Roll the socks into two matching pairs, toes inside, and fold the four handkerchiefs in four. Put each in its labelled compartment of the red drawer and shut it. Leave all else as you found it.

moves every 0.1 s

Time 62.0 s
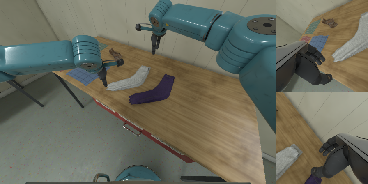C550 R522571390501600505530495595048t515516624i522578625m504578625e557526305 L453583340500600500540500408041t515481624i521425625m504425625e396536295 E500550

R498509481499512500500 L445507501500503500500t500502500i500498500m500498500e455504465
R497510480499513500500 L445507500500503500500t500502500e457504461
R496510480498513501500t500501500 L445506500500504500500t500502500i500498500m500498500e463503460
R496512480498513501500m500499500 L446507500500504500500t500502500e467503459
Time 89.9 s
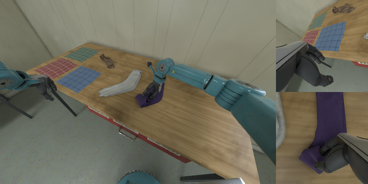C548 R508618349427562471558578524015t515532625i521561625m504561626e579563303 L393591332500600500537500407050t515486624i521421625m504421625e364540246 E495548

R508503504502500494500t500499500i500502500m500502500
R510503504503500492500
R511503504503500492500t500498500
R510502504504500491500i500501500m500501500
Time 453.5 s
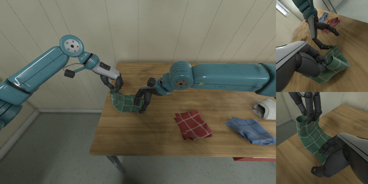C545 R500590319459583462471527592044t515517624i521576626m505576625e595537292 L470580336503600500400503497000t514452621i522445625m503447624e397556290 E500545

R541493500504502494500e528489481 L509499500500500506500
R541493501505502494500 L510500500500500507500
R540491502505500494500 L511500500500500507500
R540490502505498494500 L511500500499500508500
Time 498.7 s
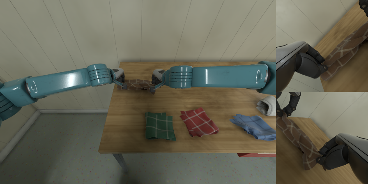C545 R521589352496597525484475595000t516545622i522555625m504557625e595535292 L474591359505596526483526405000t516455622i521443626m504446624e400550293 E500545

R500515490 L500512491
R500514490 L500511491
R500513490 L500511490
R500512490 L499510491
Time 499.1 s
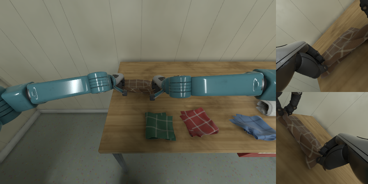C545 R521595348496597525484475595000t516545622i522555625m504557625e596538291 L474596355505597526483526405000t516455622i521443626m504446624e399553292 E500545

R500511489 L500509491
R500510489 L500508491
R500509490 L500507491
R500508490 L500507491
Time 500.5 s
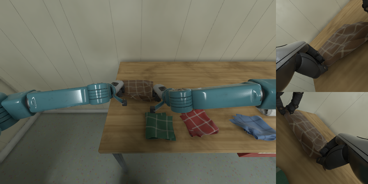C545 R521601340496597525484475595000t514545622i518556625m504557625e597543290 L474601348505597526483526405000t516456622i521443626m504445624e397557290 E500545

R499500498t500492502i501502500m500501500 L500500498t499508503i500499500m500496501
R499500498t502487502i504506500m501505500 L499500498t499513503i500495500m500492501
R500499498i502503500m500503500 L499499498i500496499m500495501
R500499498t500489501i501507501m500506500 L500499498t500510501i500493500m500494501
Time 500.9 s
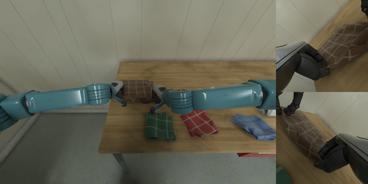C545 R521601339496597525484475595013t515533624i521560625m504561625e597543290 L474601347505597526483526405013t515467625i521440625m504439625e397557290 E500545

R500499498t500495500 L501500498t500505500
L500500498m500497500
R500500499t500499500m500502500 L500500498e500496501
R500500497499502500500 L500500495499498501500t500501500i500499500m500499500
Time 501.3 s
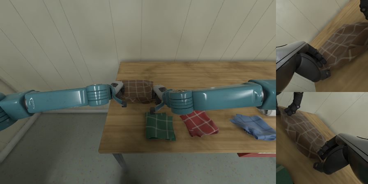C545 R521601338496597525484475595021t515529624i522564626m504565625e598543290 L474601346505597526483526405020t515471625i521436625m504436625e396557290 E500545

R500500494498504500500t500498500i499502499m500502500 L500500491498497501500t500502500i500498500m500498500
R500500493498504500500 L501499489497496500500
R500500493497504500500t500498500i500502500m500502500 L500499488497496500500t500502500i500498500m500498500
R500499493497504500500 L500500488497496500500
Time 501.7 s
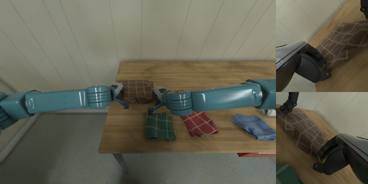C545 R521601335497598521490478597025t515527624i521567625m504567625e596543291 L474601341503597522488522403024t515473625i521434625m504433625e397557290 E500545

R499499493497504499500t500498500i500502500m500502500 L500500488497496501500t500502500i500498500m500498500
R499500493497504499500 L501500488497496501500
R500500494497504500500t500498500i500502500m500502500 L501500489497496500500t500502500i500498500m500498500
R500500494498504500500 L501500489497497500500
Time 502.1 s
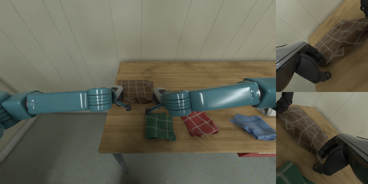C545 R521601332499598518496482598028t515525624i521568625m504569625e595542292 L474601336502598518494518402028t515475625i521431625m504431625e399557291 E500545

R500500493498503499500t500498500i500502500m500502500 L500499488497497500500t500502500i500498500m500498500
R500500493497503499500 L500500488497496501500
R500498494497504500500t500497500i500503500m500502500 L500499489497496501500t500502500i500498500m500498500
R499493495496503500500m500502500 L500493492496498500500t500503500i500498500m500497500
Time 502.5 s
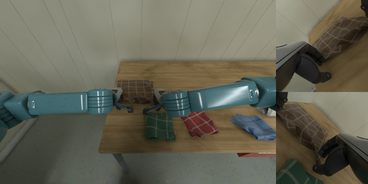C545 R521600329500599514501486599033t515523624i521571625m504571625e593542293 L474600331500599514499514401032t515476625i521429625m504429626e400558292 E500545

R499487496496501500500t500497500i500503500m500502500 L500487495496499500500m500498500e501489503
R500484497495500500500t500497500i500503500m500503500 L500484497495500500500t500504500i500497500m500497500
R501483499495500500500 L500483499495500500500t501502500i500498500m500499500
R504483506496500500500t500498500m500502500 L494483505496500500500t501503500i500497500m500498500
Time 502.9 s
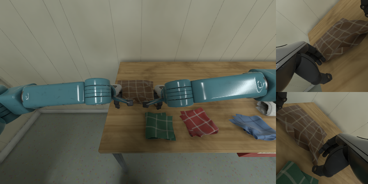C545 R521594328500600507501493600039t515520624i521574625m504574625e593538293 L474594330500600507499507400038t515480624i521427625m504427626e400554293 E500545

R508482513497500500500t501498500i500501500m500502500 L489482512497500500500
R510482516498500500500i500501500m500501500 L486482515t500502500m500498500
R511482517498500500500t500498500i500501500m500501500 L486482515498500500500i500499500
R510482517498500500500t500499500i500501500 L486482514497500500500
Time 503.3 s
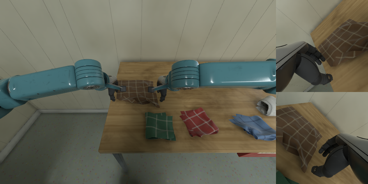C545 R525586335500600503501497600042t515518624i521575625m504575625e596534291 L468586336500600503499503400042t515482624i521425626m504425626e397549292 E500545

R510482517498500500500t500499500i500501500m500501500 L486482515t500501500i500499500m500499500
R511482517498500500500 L486482515498500500500
R510483516498500500500e502489497 L487484514498500500500
R506490510 L492490508
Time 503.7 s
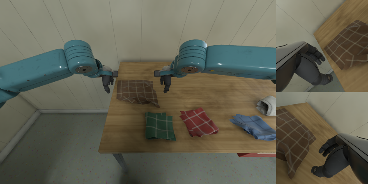C545 R529579342500600500501500600043t515518624i521576625m504576625e598530289 L462579342500600500499500400043t515482624i521424626m504424626e395545291 E500545

R502497503 L497496503
R500500500500500500500
L500500500
R500500500
hold
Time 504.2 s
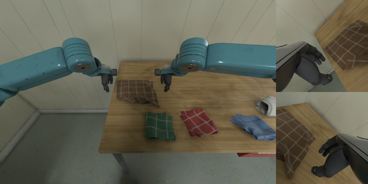C545 R530579342500600500501500600043t515518624i521576625m504576625e598529289 L462579342500600500499500400043t515482624i521424626m504424626e394545291 E500545

R497502504 L502502504
R492506512 L507506511500499500500
R487510519500499500500 L510511517e514501509
R485513522 L512514519500499500500
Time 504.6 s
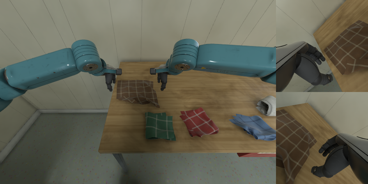C545 R526581347500600500500500600043t515518624i521576625m504576625e594530292 L465582347500600500500500400043t515482624i521424626m504424626e398545293 E500545

R485515521500499500500 L512515519500498500500
R486517519 L511518518
R489520516501499500500 L510520515501499500500
R491521514 L507522512501498500500
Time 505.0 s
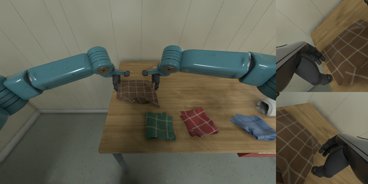C545 R520589355501600500499500600043t515518624i521576625m504576625e586534296 L470589354500600500503500400043t515482624i521424626m504424626e404548296 E500545

R493521510501499500500 L505521509
R496521506 L503521505
R498521502500499500500 L502520502501499500500
R499520501 L501519500
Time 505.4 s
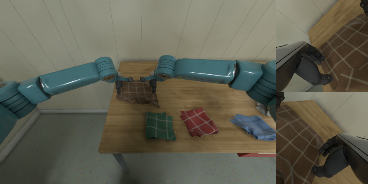C545 R519598357501600500498500600043t515518624i521576625m504576625e583539298 L471598356500600501504501400043t515482624i521424626m504424626e407553296 E500545

R500516500 L500515500
R500509500 L500509500
R500505500 L500505500
R500504500 L500504500
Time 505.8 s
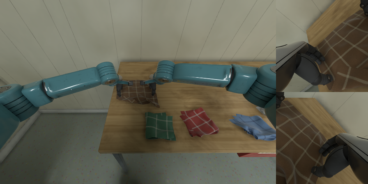C545 R519602358500600500498500600043t515518624i521576625m504576625e583542298 L471602356500600501504501400043t515482624i521424626m504424626e407555296 E500545

R500504500 L499504500
R500504500 L500503500e499498500
L500503500
hold
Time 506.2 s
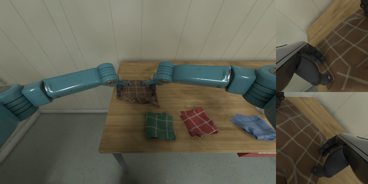C545 R519603358500600500498500600043t515518624i521576625m504576625e583542298 L471603357500600501505501400044t515482624i521424626m504424625e407555296 E500545

R500502499t500503500i500498500m500499500 Lt500497500i500502500m500501500
R500502498t501510499i500494500m500497500 L500503498t500492499i500505499m500503499
R500502498t501520496i500488498m500493499 Lt501484497i500510498m500505499
R501502498t502529491i499481495m500489497 L500503498t502475494i500516497m501509498
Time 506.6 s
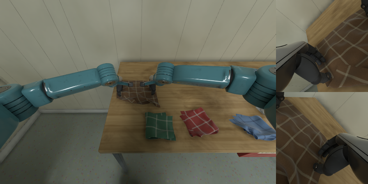C545 R519603357500600501497499600023t516532622i521567624m504571624e583542298 L471603356500600501505501400028t515472623i521432624m504428624e407555296 E500545

R501502498t502526491i499482495m501489497 L500502498t503470490i499519495m501511497
R500501498t501512497i500490498m500493499 L500501497t502481493i499513496m500509498
R500500498t500499502i500498501m500497501 L500500497t501494499i500505499m500506500
R500499498t499495503i500500501 L500500498t500502502i500502500m500502501
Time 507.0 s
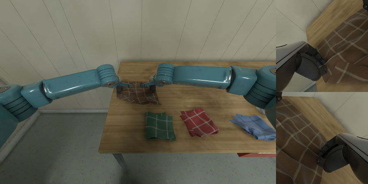C545 R519603356500600500497500600002t517544619i521558623m504563623e584542297 L471603355500600501504501400000t517455619i521441622m504438623e407555296 E500545

R500500498t499495502m500500501 L500500498t500504502i500501500m500500501
R500500498t499491503i500504501m500502501 L500500498t499509503i500497501m500497501
R501500498t499489503i500506502m500502501 L500500498t499513504i500494502m500497502
R501500498t499489503i501506502m500502502 L500501498t499512504i501493503m500497502
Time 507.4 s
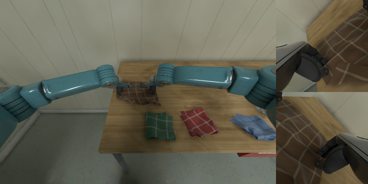C545 R519603355500600500497500600014t515534623i521562624m504564624e584542297 L471603354500600501504501400013t516466623i521438624m504436624e406555295 E500545

R500501498t500497502m500502501 L500501498t499504502
R500501498t501505499i500499500m500499500 L500502498t500495499i500501500m499500500
R500502498t502516496i499492498m500496499 L500502498t501485496i499508498m500504499
R500502498t503524491i499485495m500492497 L500502498t502477491i499515495m500507497
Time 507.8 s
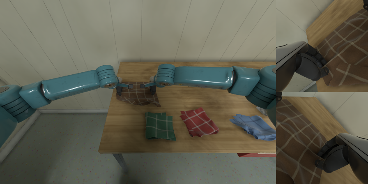C545 R519603354500600500498500600005t516541622i521559624m504563624e584542297 L471603353500600501505501400005t516459621i521441624m504438624e406555295 E500545

R500501497t503529486i499481492m500490496 L500502497t504472487i499519492m501510496
Ri500484493m500491497 L500501497i500516493m500508497
R500500498t503524487i500483492 Lt503476487i500517492m500507497
R500500498t503525487i499482492m501492497 L500501498t503476487i499519492m500507498
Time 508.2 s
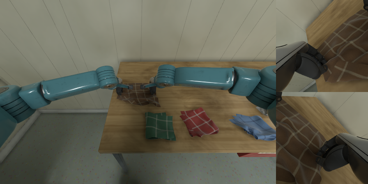C545 R519603353501600500498500600000t518545621i523557623m504559623e585542297 L471603352500600501505501400000t517454620i522442624m504445621e406556295 E500545

R500500498t502525486m501491496 L500501498t503475486
R500500498t502526486i497480491 L500501498i499520491m500505498
R500501498m500491497 L499501498t505475486i502522491m501506498
R500501498 L500501498t504474486
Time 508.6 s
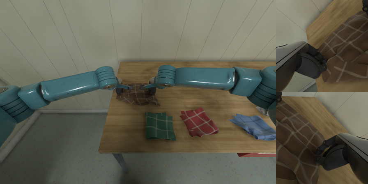C545 R519603352500600500498500600000t519547620i529555623m504554622e585542297 L471603351500600501504501400000t515452620i520442624m504446622e405556295 E500545

R500501498t499527485i492481492m500492497 L500501498
Rm501494498 Li502522490m500506498
Lt505475486
Rt503525486i492483492m501494498
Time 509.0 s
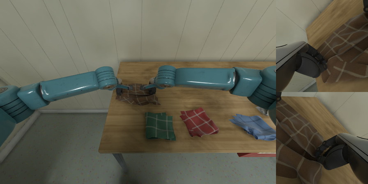C545 R519603352500600500497500600000t517549620i527554624m504553622e585542297 L471603351500600501505501400000t517451620i523443624m504447622e405556295 E500545

Li498522489m501507497
Ri495480491 Lt503475486
Rt505525485i501476489m501492497 Li497522490
R500502500m501492496 Lt504475485
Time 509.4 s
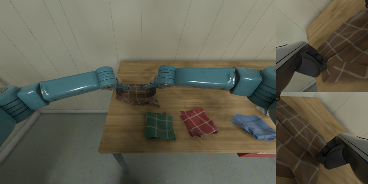C545 R519603352501600500498500600000t516548621i519558625m504554623e585542297 L471603351500600501505501400000t516451621i521443625m504447623e405556295 E500545

Ri500475488 Lt504475485i499523489
Rt504526484i500475488
Lt504474485
Rm501492496
hold
Li499524489
hold
Lm501508496
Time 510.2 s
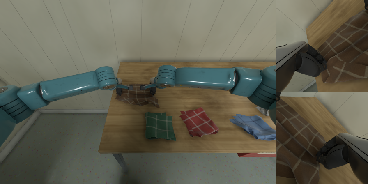C545 R519603352500600500498500600000t517548621i522557625m504553623e586542297 L471603351500600501505501400000t517451621i522443625m504447623e405556295 E500545

hold
hold
R500495501501500500500 L500496501t503474484
R499488501 L500489501501500500500
R499482502502500501500 L500482502502501500500
